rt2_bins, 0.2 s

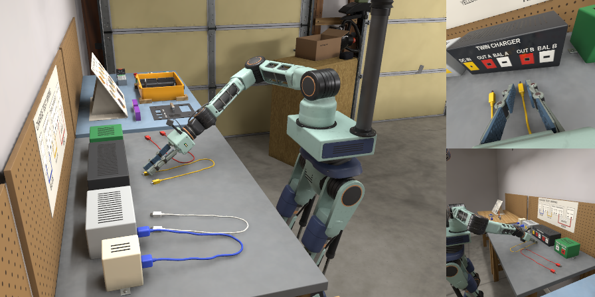R 641 -114 886, 81 19 -56, 22 -97 0, 29. Base. Camera 765 1316 1590, -25 -88 -40, -96 27 0

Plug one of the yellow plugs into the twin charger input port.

0 128 128 128 128 128 126 255 128 128 128
